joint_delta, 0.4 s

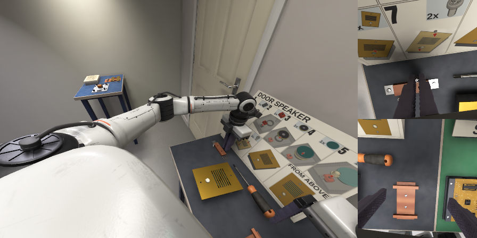R joints 96 36 -90 127 96 -90 -58, 325 -107 129, 0 0 -100, -51 -86 0, 128. L joints 73 27 -74 71 73 -93 17, 561 180 33, 0 0 -100, -41 -91 0, 8. Torso joints 375. Base. Camera 128 63 514, 53 57 -62, 73 -68 0

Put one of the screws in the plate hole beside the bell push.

R495500495501492504501501 L507559521656531443695492 T505 B500500500
